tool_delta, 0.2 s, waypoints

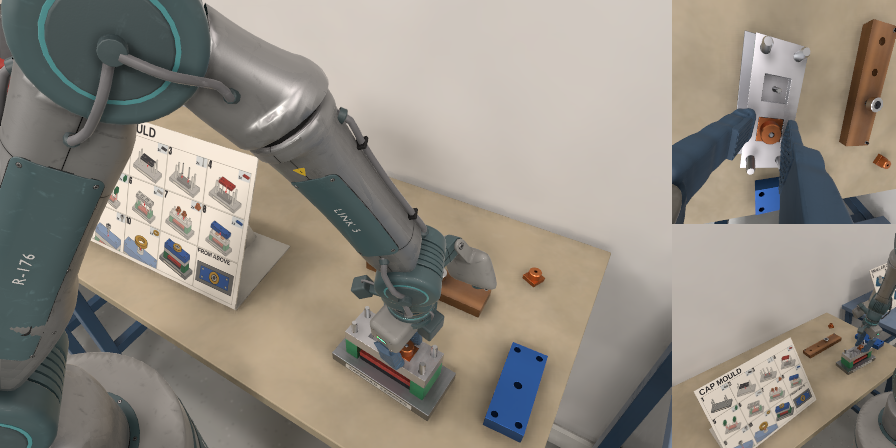R 77 657 426, 7 97 24, 69 -22 69, 33. Base. Camera 758, -4 69 72, 100 6 0

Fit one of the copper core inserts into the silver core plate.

R502507479501500500500 B501500500
